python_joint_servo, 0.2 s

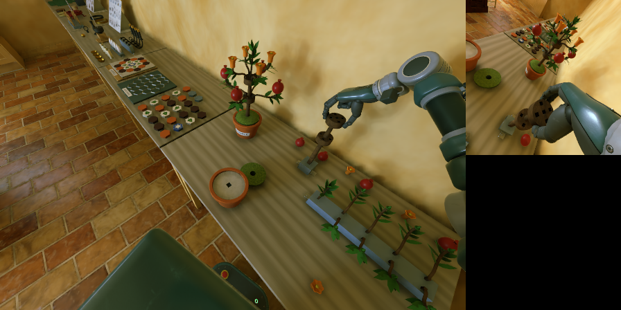R joints 84 17 -69 48 99 -74 -47, 691 -4 1123, -1 0 -100, 26 97 0, 52, tips 15 14 124, 24 80 125, 6 81 126, -11 43 56, -22 42 51. Torso joints 799. Base. Camera 118 39 1513, 50 34 -79, 56 -83 0
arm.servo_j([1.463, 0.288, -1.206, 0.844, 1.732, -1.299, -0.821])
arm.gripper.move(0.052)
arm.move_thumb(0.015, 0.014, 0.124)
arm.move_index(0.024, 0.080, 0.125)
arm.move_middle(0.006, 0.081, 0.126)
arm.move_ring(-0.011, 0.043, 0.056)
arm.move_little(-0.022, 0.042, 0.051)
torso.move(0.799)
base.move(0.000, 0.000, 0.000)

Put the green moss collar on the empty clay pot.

arm.servo_j([1.461, 0.289, -1.206, 0.846, 1.730, -1.297, -0.820])
arm.gripper.move(0.037)
arm.move_thumb(0.016, 0.032, 0.122)
arm.move_index(0.023, 0.071, 0.124)
arm.move_middle(0.006, 0.073, 0.124)
arm.move_ring(-0.011, 0.043, 0.055)
arm.move_little(-0.021, 0.041, 0.052)
